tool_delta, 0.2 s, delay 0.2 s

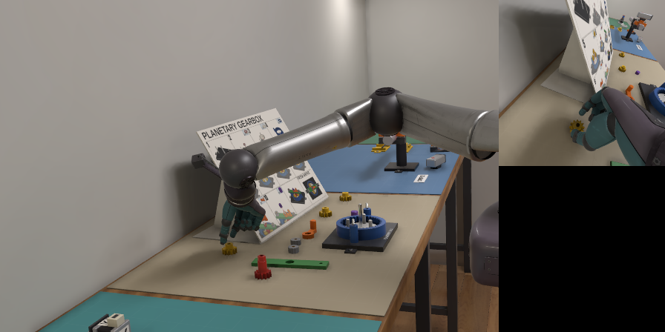R -79 425 1341, -38 91 19, 45 0 89, 17, tips 15 25 124, 15 69 126, 6 43 75, -10 40 66, -21 39 59. Camera 467, -2 20 98, 100 8 0

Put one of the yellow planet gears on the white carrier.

R492500516500500499499t500500500i500500499m500500500r500500500l500500499
